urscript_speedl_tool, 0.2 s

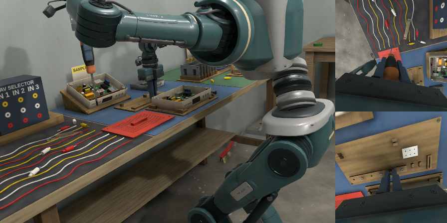R -89 352 1300, 0 100 -1, 62 0 79, 8. L -247 122 954, 2 100 -1, -39 1 92, 29. Base. Camera 376, -3 31 95, 100 8 0

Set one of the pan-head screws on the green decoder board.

speedl(in_tool([-0.006, 0.002, -0.109, 0.00, 0.00, -0.02]), a=5) # right
rq_move(242) # right
speedl(in_tool([0.000, 0.000, 0.000, 0.00, 0.00, 0.00]), a=5) # left
rq_move(255) # left
set_base([0.000, 0.000, 0.00])
